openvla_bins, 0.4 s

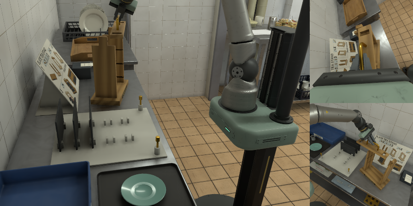R -171 -394 1284, -37 41 84, 91 34 24, 11. Base. Camera 650, 2 -89 -45

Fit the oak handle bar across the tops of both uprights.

91 104 170 125 143 136 1 128 128 128
